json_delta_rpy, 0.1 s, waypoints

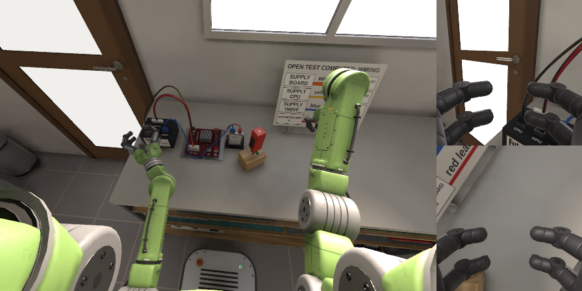R 550 -337 1081, 20 -28 -94, -82 -57 -1, 45, tips 18 -31 131, 18 30 131, -18 31 131, -18 -30 131. L 518 355 1059, 80 59 10, 59 -81 0, 36, tips 18 26 131, 18 -26 130, -18 -26 130, -18 26 131. Base. Camera 105 6 1587, 58 5 -81, 9 -100 0

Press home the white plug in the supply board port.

{"right": {"position": {"x": -0.8, "y": 0.0, "z": 0.3}, "rotation": {"roll": 0.0, "pitch": 0.4, "yaw": -0.2}, "grip": 0.35, "thumb": {"thumb_x": 0.0, "thumb_y": -0.3, "thumb_z": 0.0}, "index": {"index_x": 0.0, "index_y": -0.3, "index_z": -0.1}, "middle": {"middle_x": 0.0, "middle_y": 0.1, "middle_z": -0.1}, "ring": {"ring_x": 0.0, "ring_y": -0.1, "ring_z": -0.1}}, "left": {"position": {"x": 12.2, "y": 32.4, "z": -3.1}, "rotation": {"roll": 1.6, "pitch": -2.5, "yaw": -4.6}, "thumb": {"thumb_x": 0.0, "thumb_y": 0.0, "thumb_z": -0.1}, "index": {"index_x": 0.0, "index_y": -0.2, "index_z": 0.1}, "middle": {"middle_x": 0.0, "middle_y": -0.2, "middle_z": 0.1}, "ring": {"ring_x": 0.0, "ring_y": 0.2, "ring_z": 0.1}}, "base": {"forward": 0.0, "left": -0.6, "turn_left": 0.0}}
